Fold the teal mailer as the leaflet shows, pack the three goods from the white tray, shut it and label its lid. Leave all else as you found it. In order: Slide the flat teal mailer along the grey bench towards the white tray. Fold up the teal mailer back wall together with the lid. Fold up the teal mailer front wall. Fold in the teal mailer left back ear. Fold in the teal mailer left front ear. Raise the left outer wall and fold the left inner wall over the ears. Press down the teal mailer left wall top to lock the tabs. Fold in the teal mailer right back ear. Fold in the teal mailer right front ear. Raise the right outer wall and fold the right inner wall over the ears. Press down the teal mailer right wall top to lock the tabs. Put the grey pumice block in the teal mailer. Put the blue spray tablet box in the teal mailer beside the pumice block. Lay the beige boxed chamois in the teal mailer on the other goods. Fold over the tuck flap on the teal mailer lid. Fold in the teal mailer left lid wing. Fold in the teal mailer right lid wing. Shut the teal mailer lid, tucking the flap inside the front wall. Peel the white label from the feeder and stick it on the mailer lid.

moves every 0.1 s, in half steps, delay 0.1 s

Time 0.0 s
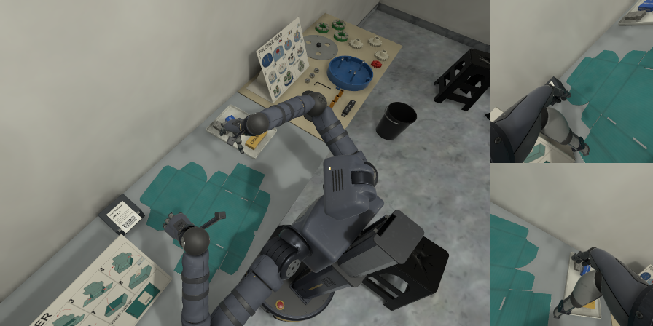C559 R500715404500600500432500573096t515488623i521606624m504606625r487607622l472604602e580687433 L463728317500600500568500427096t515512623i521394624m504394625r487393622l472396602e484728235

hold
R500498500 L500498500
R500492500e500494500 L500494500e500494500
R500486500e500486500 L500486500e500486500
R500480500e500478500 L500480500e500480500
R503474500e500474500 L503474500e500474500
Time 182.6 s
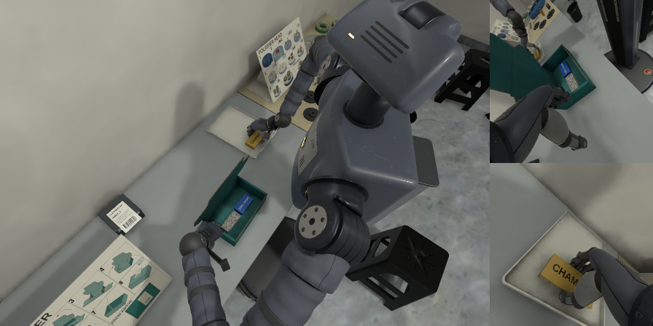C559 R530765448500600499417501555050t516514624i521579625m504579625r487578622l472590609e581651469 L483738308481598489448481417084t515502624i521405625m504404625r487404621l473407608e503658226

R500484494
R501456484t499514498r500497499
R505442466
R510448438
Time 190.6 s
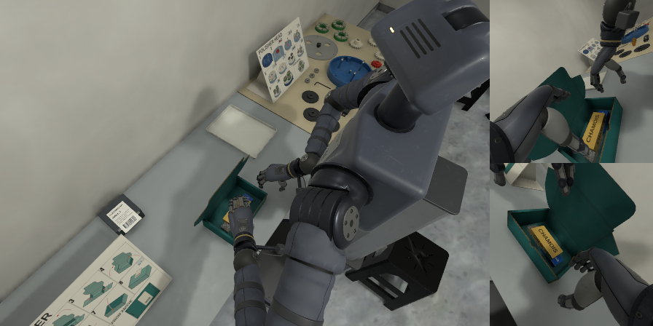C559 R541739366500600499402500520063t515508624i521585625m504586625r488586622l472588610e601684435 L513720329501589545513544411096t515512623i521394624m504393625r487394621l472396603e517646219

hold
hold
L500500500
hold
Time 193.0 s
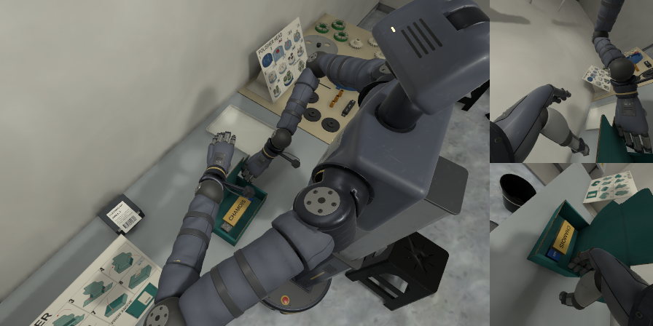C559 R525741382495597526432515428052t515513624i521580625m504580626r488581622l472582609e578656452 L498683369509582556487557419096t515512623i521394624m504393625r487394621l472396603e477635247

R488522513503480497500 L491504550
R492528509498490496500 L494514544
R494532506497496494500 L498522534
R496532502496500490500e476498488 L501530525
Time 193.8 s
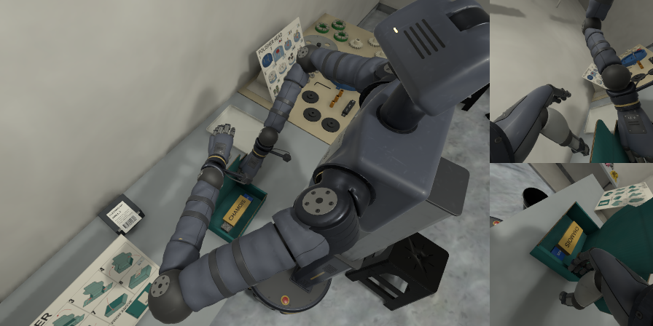C559 R521748383499598519444516418047t515513624i520572623m504578625r488581622l472582609e566649450 L497692382509582557487557419096t515512623i521394624m504393625r487394621l472396603e473647261

Ri502513502
Ri502514503m500503501
Ri502516503m500504501
Ri502517503
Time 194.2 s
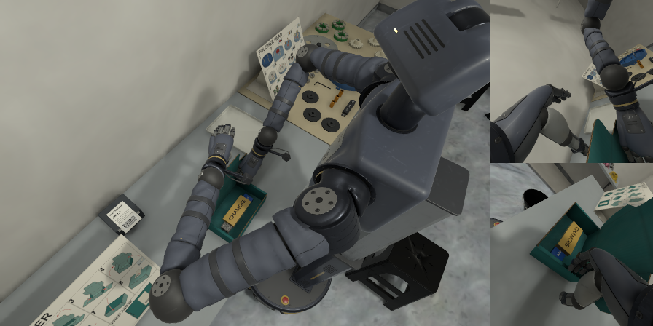C559 R521748383500598519445515418048t515513624i520573624m504579625r488581622l472582609e565648450 L497692383509582557487557419096t515512623i521394624m504393625r487394621l472396603e474647261

Ri503519502 L492500503
Ri503520502m500499500 L490500504
Ri503522501
Ri503523501
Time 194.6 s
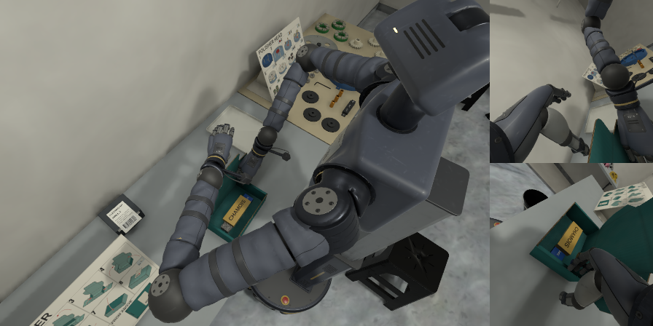C559 R521747383500598518445515418049t515513624i521574625m504581626r488581622l472583609e565648450 L496692383509582557487557419096t515512623i521394624m504393625r487394621l472396603e473647261

Ri503524501 L497502503
Ri503524500
Ri503525500 L503502497
Ri503525500 L519504485
R507530507i503526500 L533508477
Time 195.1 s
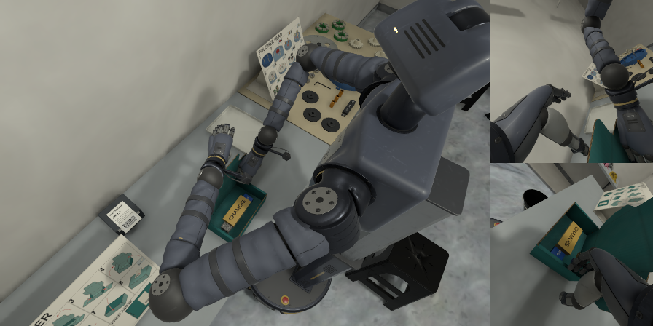C559 R521747384500598518445515418050t515513624i521575625m504581626r488581622l472582609e565648450 L497692383509582557487557419096t515512623i521394624m504393625r487394621l472396603e474647261

L539510474
Ri503527499 L539514474
L539524474t504502500
Ri504528499 L538536475t508504500
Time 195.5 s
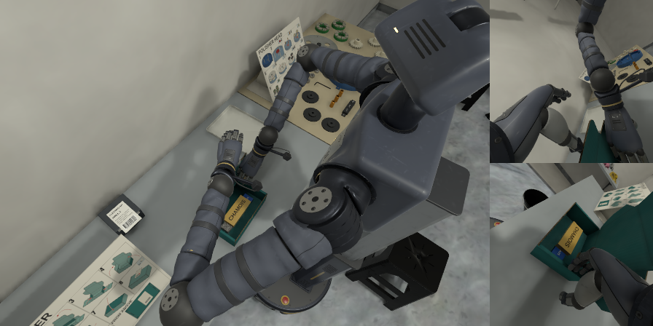C559 R522747384499598519445515418050t515513624i520576625m504581626r488581622l473583609e566648450 L505693377508582557486557419096t509509623i521394624m504393625r487394621l472396603e479653255

Ri505528498l499500500 L531552480t511506499
Ri506529498 L517562488t513507499
L501566499t514508499
Ri506529499 L485564510t512507498
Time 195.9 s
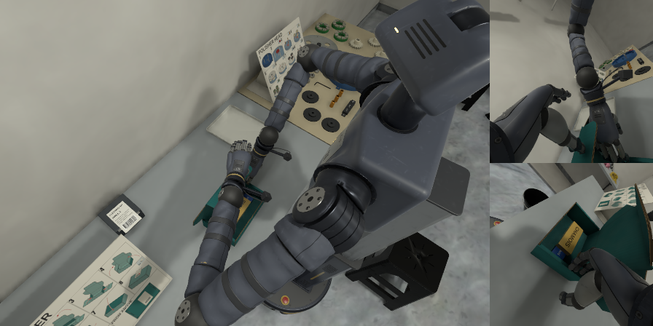C559 R522747384498598519445515418050t515513624i520576624m504580626r488581622l473583609e566649451 L512702373508582557486557419096t510509623i521394624m504393625r487394621l472396603e486660251

Ri506529499l499500501 L466558521t508506498
L457550525t504504499
L452542526t500502499
L459530522t496500500
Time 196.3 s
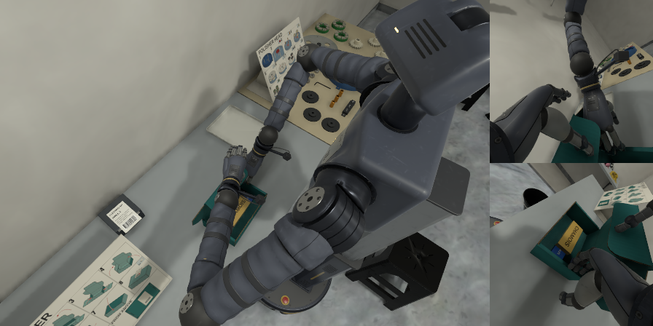C559 R522747384499598519445515418051t515513624i521577624m504580626r488581622l472583610e566648451 L508713376509582556487557419096t524516622i521394624m504393625r487394621l472396603e485663255

Rl500500499 L476516513t494499500
Ri504528498 L496502499t492496502
L518476484t490496502
Ri503528498 L531454477t491496501
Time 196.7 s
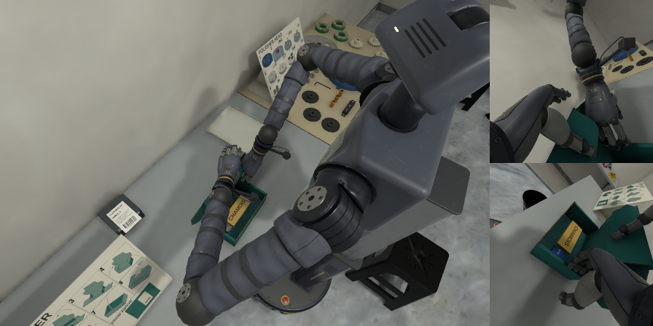C559 R522747385500598518444514418051t515513624i522578625m504580626r488581622l472583609e566648451 L504716378509583556487557418096t524516622i521394624m504393625r487394621l472396603e484663258

L525442480t489496501
Ri502529498 L513436490t491497500
L494432503t494498500
L483444509t501500500e470462505
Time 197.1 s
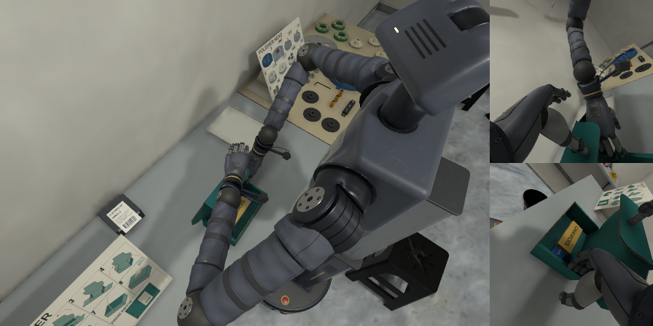C559 R522747384500598518444515418051t515513624i521578625m504580626r488581622l472583609e566648451 L510704374509582556487557419096t512512623i521394624m504393625r487394621l472396603e485660252

L486472506t504501500e480476506
Le494492503
hold
hold
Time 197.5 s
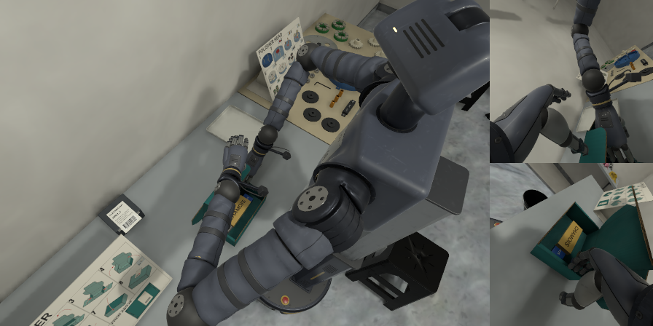C559 R522747384500598518445515418051t515513624i521578625m504580626r488581622l472583609e566648451 L509696375509582556487557419096t514512623i521394624m504393625r487394621l472396603e481655253

Ri502529498
hold
L493504502
hold
L493502499
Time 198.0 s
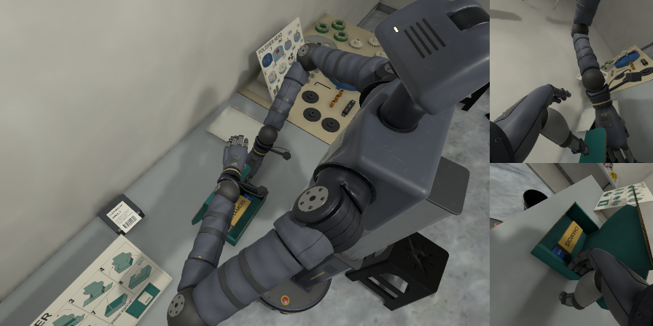C559 R522747384500598518445515418051t515513624i521578625m504580626r488581622l472583609e566648451 L509697375509582557487557419096t515512623i521394624m504393625r487394621l472396603e482655253

hold
hold
hold
hold
Ri503529498
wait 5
Ri503530497 L475498465501496499500t500486502i500508501m500509500r500509500l500506503
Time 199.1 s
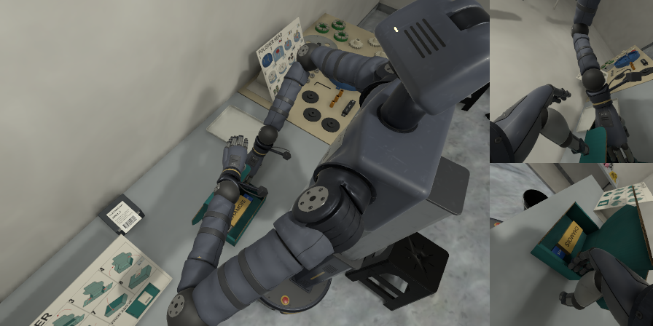C559 R522747384500598518445515418051t515513624i521578625m504580626r488581622l472583609e566648451 L509697375509582557487557419096t515512623i521394624m504393625r487394621l472396603e481655253

L455494426501490499500t500483502i500512501m500512500r500513500l500509505
L443498409503490500500t500484501i500513501m500512500r500513500l500510505
Ri503529498 L442504414503492500500t500489500i500512500m500512500r500512500l500511503
L433510419501492499500t500490500i500512500m500512500r500513500l500510502
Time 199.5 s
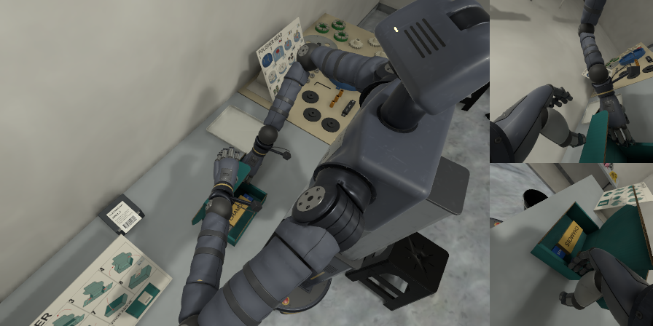C559 R522747384500598519445515418051t515513624i521578624m504580626r488581622l472583609e566648451 L500695360505581558491559419074t515495625i521407626m504405625r487407621l472406607e486647240

Ri503529498 L430514425501492499500t500494500i500511500m500512500r500511500
Ri503528498 L429518427500494500500t500495500i500504500m500505500r500505500l500504500
L429518424500494500500t500501500r500502500
L428518422501492499500t500490499i500505500m500502500l500502500
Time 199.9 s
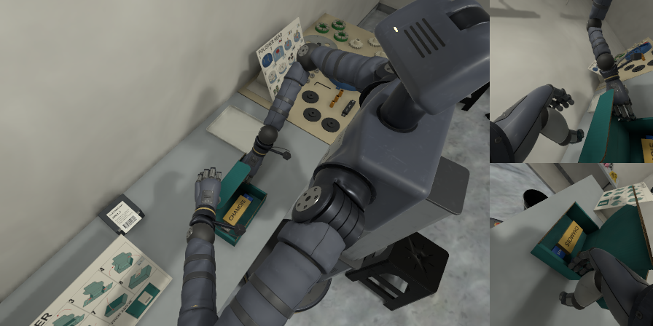C559 R522747384500598518445515418051t515513624i521578624m504580626r488581622l472583609e566648451 L486698344502581559495559420055t515488625i521418626m504417625r487418621l473416609e492635230

L429520424501492499500t500499500i500502500m500503500
Ri503527499 L432524429501494499500t501487498i500507499m500505499
L435530438500494500500t500504500i500499500m500501500
L441546452500492500500
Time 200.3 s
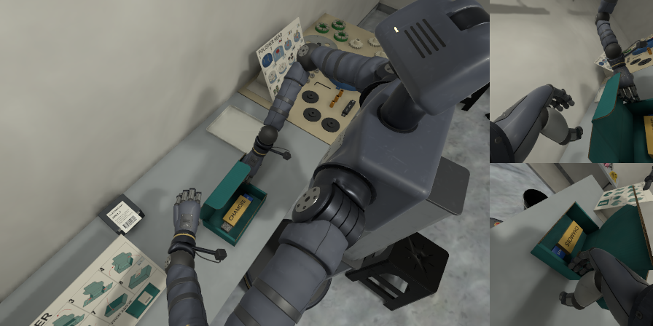C559 R522747384500598518445515418051t515513624i521578624m504580626r488581622l472583609e566648451 L472702328500580560500560420044t515480624i521423625m504420625r487419621l473417609e494628226

L448562467501492499500
Ri503527499 L456580485501494499500
L462594499500494500500
Ri502526499 L469598506500494500500
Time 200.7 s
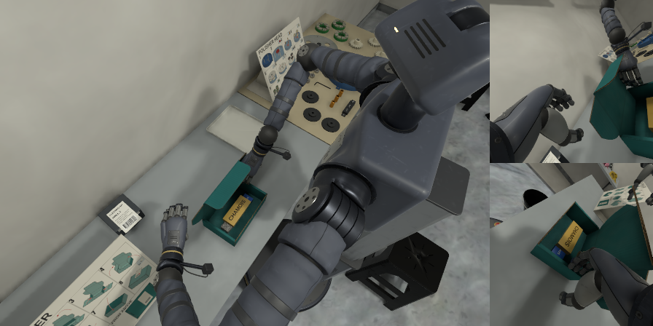C559 R522747384500598518445515418051t515513624i521578624m504580626r488581622l472583609e566648451 L462716322497579561504561421052t515487624i521420626m504420625r487419621l473417609e493635229

L478596506500494500500
L489592506
L499584507
L500554506
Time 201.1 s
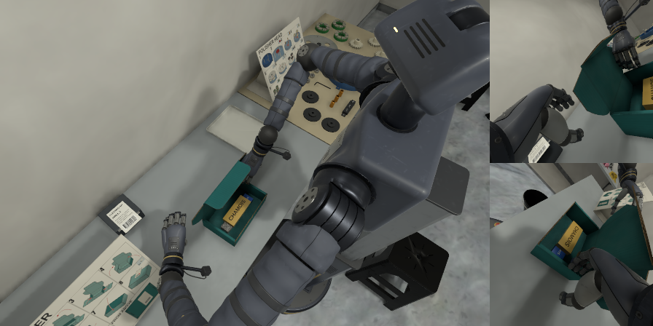C559 R522747384500598518445515418051t515513624i521578624m504580626r488581622l472583609e566648451 L459736323495579561506562422052t515487624i521420626m504420625r487419621l473417609e492651237

hold
hold
hold
hold
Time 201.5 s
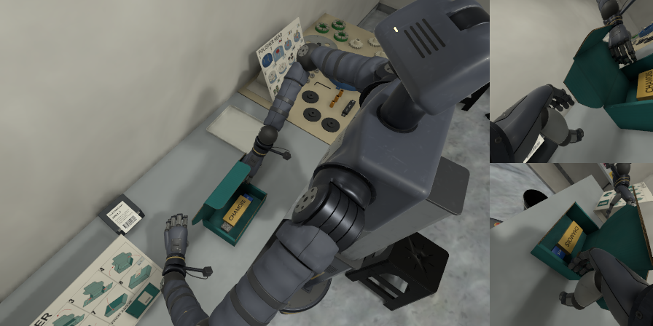C559 R522747384500598518445515418051t515513624i521578624m504580626r488581622l472583609e566648451 L459740324495579561506561421052t515487624i521420626m504420625r487419621l473417609e493656239

Ri503526499 L513504495
L531508488
L538508481500502500500
L538508478500504500500
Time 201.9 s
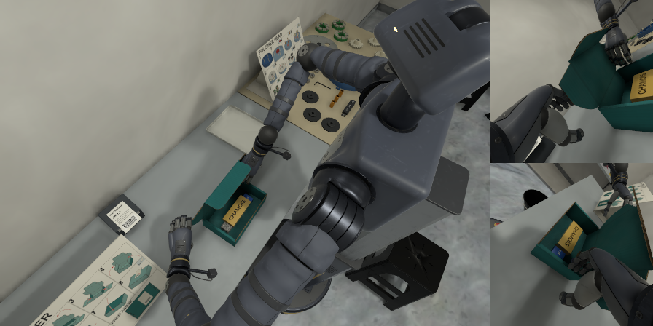C559 R522747384500598518445515418051t515513624i521578624m504580626r488581622l472583609e566648451 L464741322495579561506561421052t515487624i521420626m504420625r487419621l473417609e494656238

L541510478501508499500
L541512481501510499500
L525510488i501500500
Rl501500500
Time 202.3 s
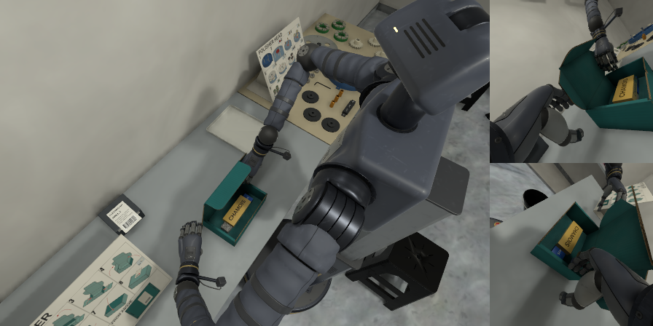C559 R522747384499598518445515418051t515513624i521578624m504580626r488581622l472583609e566648451 L473742318498579562502562421052t515487624i520420626m504420625r487419621l473417609e496654235

hold
hold
L510508504500518500500e485502513
Rl499500500 L521512509500534500500
L523512516500540500500i501501500
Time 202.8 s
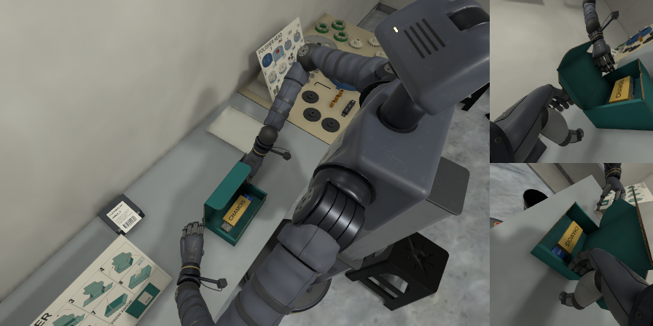C559 R522747384499598519445515418051t515513624i521578624m504580626r488581622l473583609e566648451 L475743318501579562499562421053t515487624i521419626m504420625r487419621l473417609e495655236

L522512521497540500500
Ri504526499 L517510522493538502500i502501500
L512508517489534503500
L506510508480528506500
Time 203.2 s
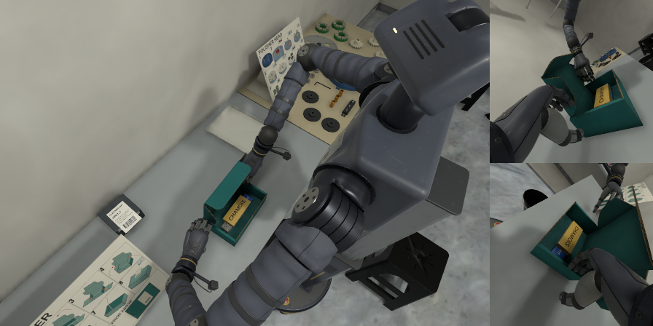C559 R522747384499598518445515418051t515513624i521578624m504580626r488581622l472583609e566648451 L480745321518580557476560424052t515487624i521421625m504420625r487419621l473417609e490657242

L502512504475526509500i500499500
L500512503472526509500i499499500
Ri503526499 L500512503471524511500m501499500
L500512503471514516500
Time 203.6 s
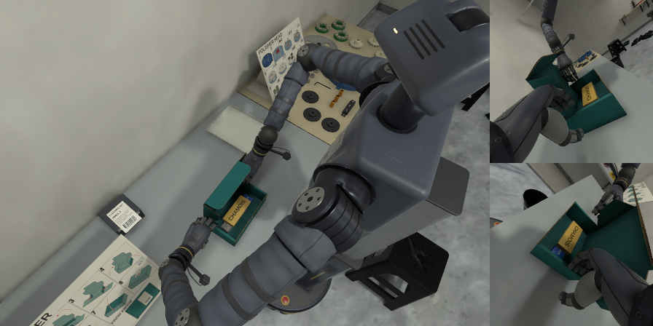C559 R522747384500598519445515418051t515513624i521578624m504580626r488581622l472583609e566648451 L482747321523589539457545422051t515487624i522421625m504421625r487419621l473417609e485654246

L502512504469506520500m501498500
L502512504469502520500m500498500
L499516504474500519500
L494522503482500513500
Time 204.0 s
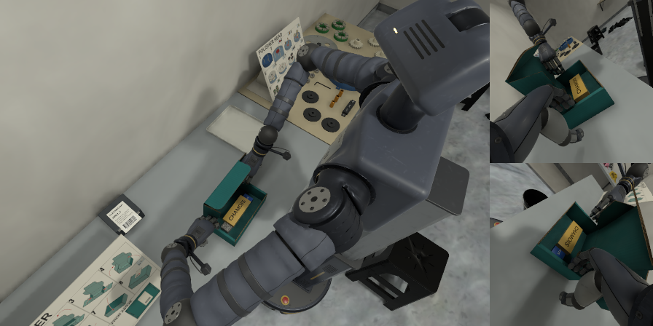C559 R522747384500598518445515418051t515513624i521578624m504580626r488581622l472583609e566648451 L483749321512598517447521418052t515487624i521420625m505420625r487419621l473417609e481648248

L494528500489500509500
Ri503526499 L493532499492500506500i499500500
hold
Li499500501m499499502
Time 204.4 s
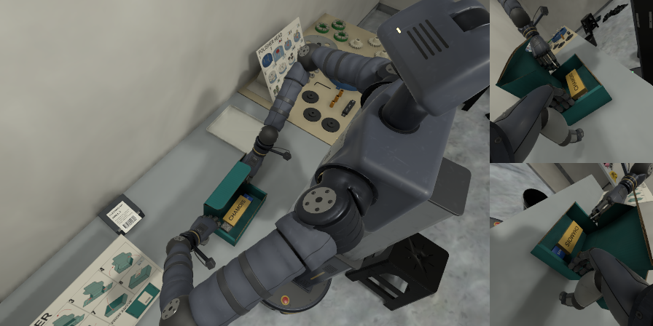C559 R522747384499598519444515418051t515513624i521578624m504580626r488581622l472583609e566648451 L483750321506599511446512417053t515487624i522420625m505419624r487420621l473417609e479647249

Lr501499500
R503526503t500496500i503529498m500504500r500503500l500504500 Lm498499502
R506510506t500492500i504534496m500508499r500507500l501505501 Lr501498500
R509490508504502496500i504534496m500507500r500507500 Lm498499502r500498500
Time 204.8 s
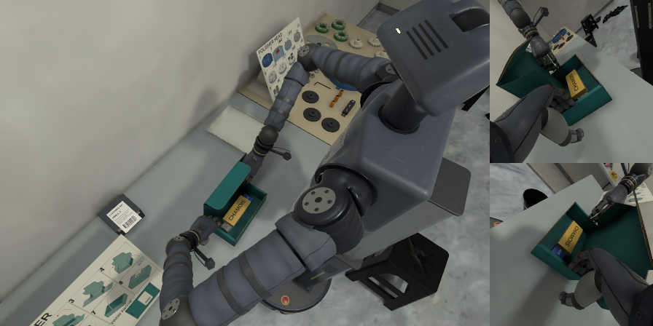C559 R522747384499598519444515418052t515513624i521579624m504581626r488582622l472584609e566648451 L483750321507599511445513417052t515487624i521420625m505420624r488420621l473417609e480647249

R513478512497506503500i502517497 Lm498499503
R520468519489514512500i498486503l500502499 Li499500502
R533476529483520517500i497479504 Lr499498500
R539484535478522520500i498482503 Lm498500503
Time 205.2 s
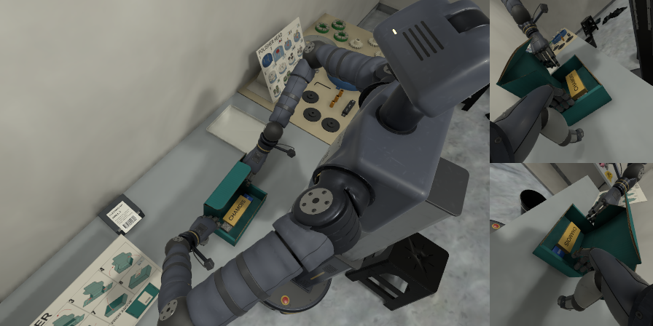C559 R526743387497599516440511421077t515505624i523607623m504588626r488588622l473588610e575648456 L483750321507599511445514418053t515487624i521419625m504419624r488420622l473417609e480647249

R539488537476522522500
R535488536476524522500
R525486535476524522500 Li499499500
R513486535478522523500
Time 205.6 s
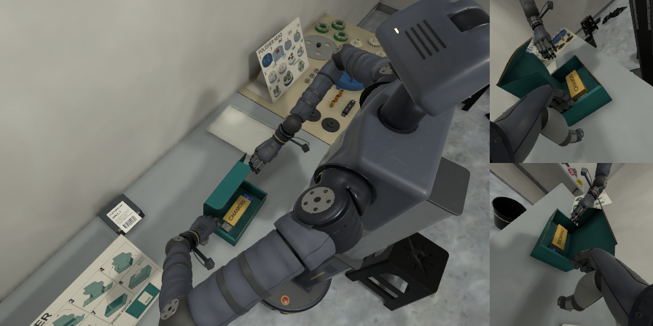C559 R534739393483599501427488432068t515505624i521589625m504588626r488588622l474587610e605653460 L483750321507599511445513417052t515487624i521421626m504420625r488420622l473417609e480647249

R501484534478522523500 Lr499498500
R491484536476524522500 Li499499500
R485482536476524522500
R481484534476522522500 Lr500498500
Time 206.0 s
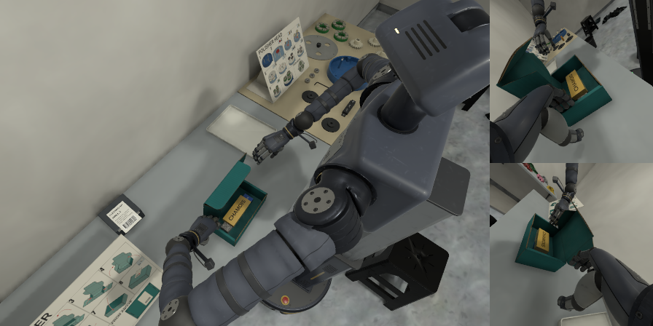C559 R536735399466593489421465449068t515505624i521589626m504588626r488588622l474587610e628658454 L483750321507599511445513418052t515487624i521420626m504420625r487419622l473417609e480647249

R468484530478522520500 Li499498500
R451486528481522520500
R427488521482520519500
R410490513483516515500 Lm498498503
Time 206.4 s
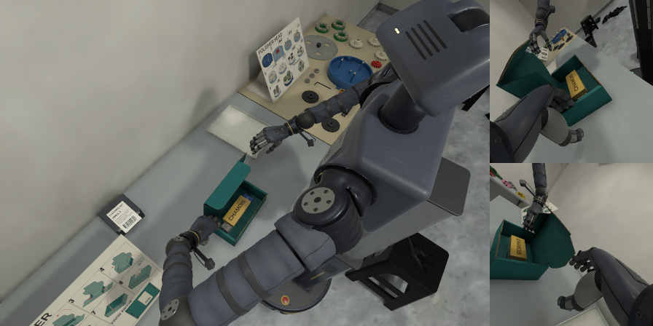C559 R530730405449584482422446469068t515505624i521589626m504588626r488588622l474587610e639667443 L483750321507599511445513418052t515487624i521420625m504420625r487419622l473417609e480647249

R400492501489512512500
R402496487492510509500
R416500469
R433502458499502501500 Li500498500
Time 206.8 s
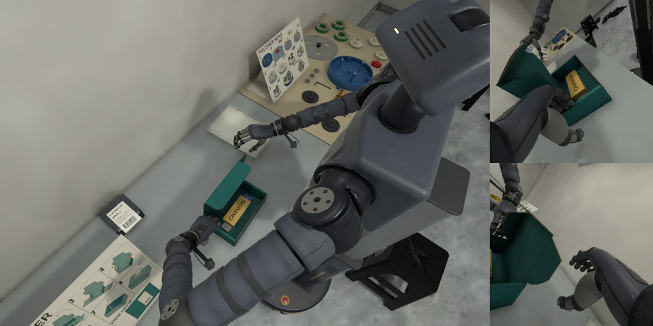C559 R511728405439577480425436482068t515505624i521589626m504588626r488588622l474587610e629679437 L483750321507599511445513418052t515487624i521420625m504420625r487419622l473417609e480647249

R458504454
R485508458
R513512463 Lr500499499
R530512465
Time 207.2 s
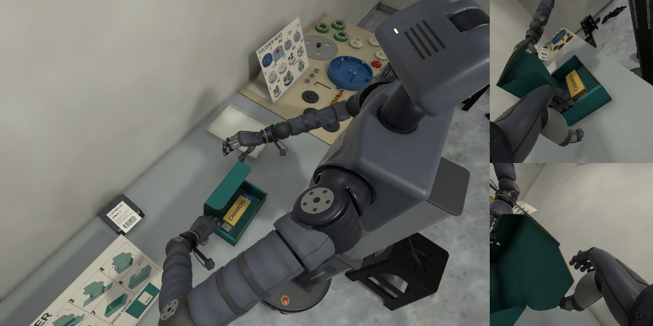C559 R502728396439576480425436483068t514505624i521589626m504588626r488588622l474587610e622685431 L483750321507599512445513418052t515487624i521420625m504419625r488418622l473417609e480647249

R539514462 Lr500499499
R537516464t502501501 Lr499499500
R522512477t503500501
Li500498501m498498504
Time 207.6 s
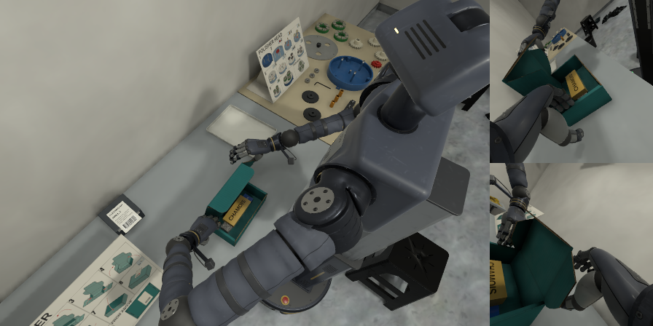C559 R510730388439576480426435483067t513507624i521589626m504588626r488588622l474587610e630688424 L483750321506599511445513418052t515487624i521420625m504420625r488419621l473417609e480647249

Rt503498500
Rt504497500
R494502500498500496500
R493498493497496486500t503497499 Li500497500r499498501
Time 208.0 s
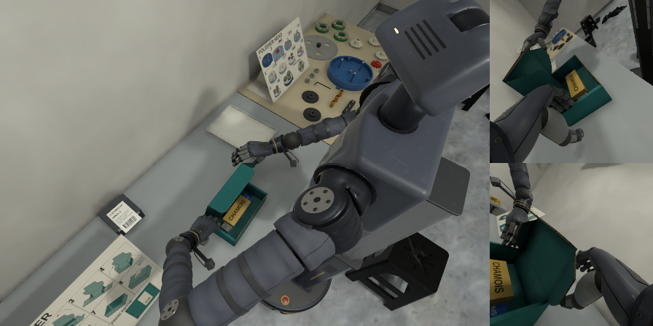C559 R511731387438576480426435483066t514507625i521589626m504588626r488588622l474587610e631688423 L483750321506599512445513418052t515487624i521420625m504420625r488420621l473417609e480647248

R493494487495490476500t503497499
R493492487495488470500 Lr498499501
R494492486496488469500t504499500 Li500500501
R494492483496490469500t504500500 Li500502500m498497504r499500500
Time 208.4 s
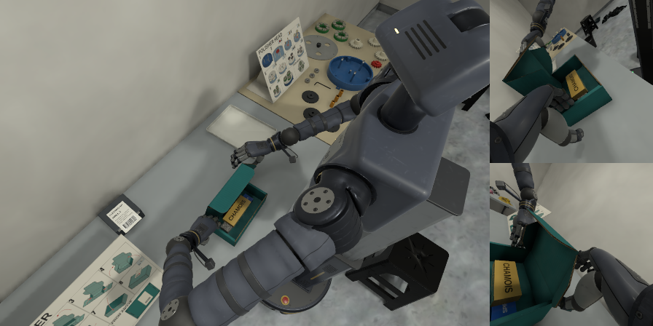C559 R512730384451584475418446480070t514504624i521589626m504588626r488588622l474587610e623682435 L483750321506599512445513418053t515487624i521418625m504420625r488418622l473417609e480647248

R491492478499492469500t505501500
R485490472505496469500e427470533 Lm498496505r499499499
R482488469509500470500t505502501e427482516 L490534496492498500500
R481490471511498474500t504503501e429488507 L489538495501498493500m498495505r500499499
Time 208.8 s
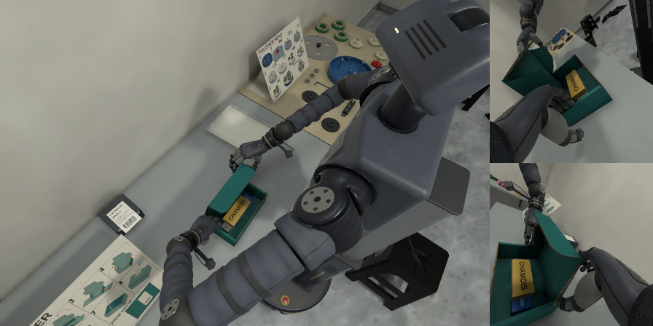C559 R512728380472592473410466475070t515503624i521589626m504588626r488588622l474587610e609674446 L483750321506599512445513418052t515487624i521419626m504420624r487419622l473417609e480647249

R482494472509494479500i500499500e435490504 L489542492512498484500
R485496475508490483500t503504501e443490501 L487546490519496480500
R492500476507488487500t500507500i500497500m500498499r500495500l499498500 L487546493522496480500
R501506479504486498500t499515500i500494500m500496499l499498500 L490546496521496481500m497497505
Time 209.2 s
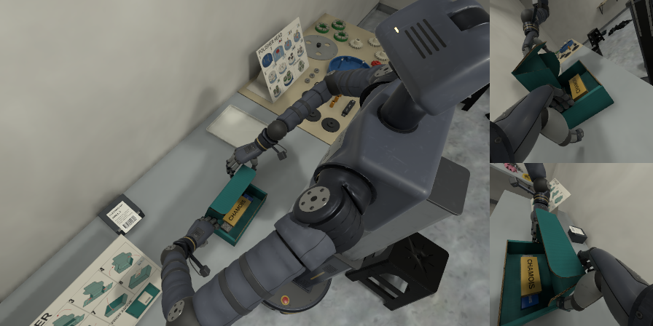C559 R510727375489597480406483469071t516502624i521589625m504588626r488588622l474587610e595672447 L483751320517595525447530421053t515487624i521420625m505418625r487419621l473417609e483653249

R508510483499486510500t500524499i500490500m500494499l499499499 L494544500518498481500m497499504r500501500
R514514486498488517500t500521499l499502498 L497536503508498489500m497503502
R519518485498492520500t500514499i501492500m500495500r500498500l499501498 Li500505500m499507500
R521520484498494517500t499505499m500495500r500492500l499495498 Lm499508499
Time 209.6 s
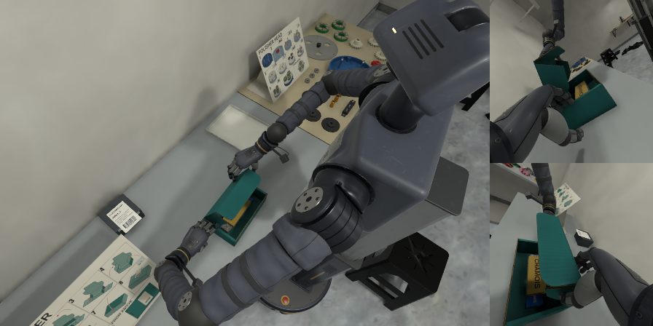C559 R512728371487597480410480461052t516516625i519583625m504582624r488584622l473583611e596672447 L482754320531585542454552428059t515487624i521416625m503411629r487419621l473417609e486663254

R519520485498494517500t498500500i502495500m500497501r500493500 L502524504493498504500i499507500m499510499
R514520488497492514500t498498500i502497500 L500528503503498497500i499507500m499510499
R513522490499492513500t498498500i502498500m500501501 L499530501511498491500i499508500m500512498
R511522491499492513500i502499500m500501500 L499532501515498487500i499508500m500513498
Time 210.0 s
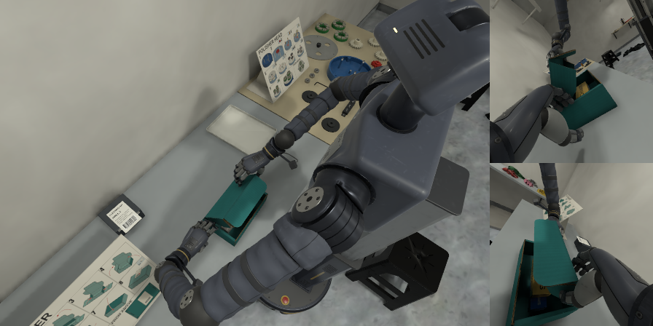C559 R516732368476595478415469458051t516515625i519582625m504579625r488577622l473578609e604676444 L482755320533583545455555430058t515487624i521416625m503412628r487419621l473417609e486665256

R513522493497492511500t498500500 L499530501517496488500i500509500m500514497
R507514496499494507500m500501500 L499526501508496494500i500510500m500515497
Rt499501500i501499500 Lm500516497r501499501
R497504497t500502500 Li499510500m501517497
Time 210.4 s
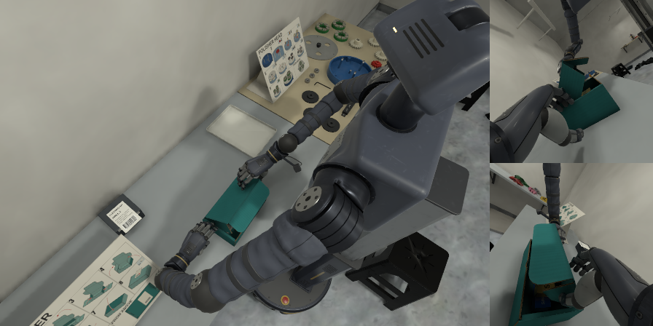C559 R519735367470592476419462454056t514511625i520583625m504579625r488577622l473578609e609678442 L482756321541572556461569439057t515487624i521417625m503413627r487420621l473417609e490675266

Li499510500m501518496
R499502499501500499500t501502500i501499500 Li499511500m500519496
R510494501503508489500 Lm500520495r500497500
R521484504505516477500 L499520499i499512500m500521495
